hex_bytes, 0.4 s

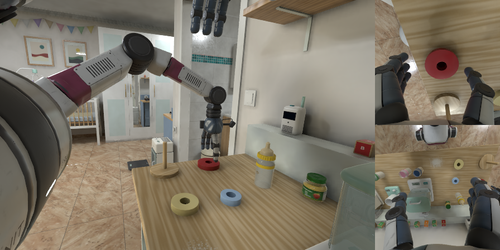R 59 -106 278, 0 100 0, -37 0 93, 126, tips 0 -75 145, 23 74 147, 0 74 147, -23 74 147. L 109 265 711, 1 100 1, 12 0 -99, 116, tips 0 67 145, 23 -66 147, 0 -66 147, -23 -66 147. Camera 324, 1 21 98, 100 -3 0

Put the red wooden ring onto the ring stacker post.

8018028008008007FF0008008008008008008008008008008008008007AB8548B28008007FF148800800800800800800800800800800800800
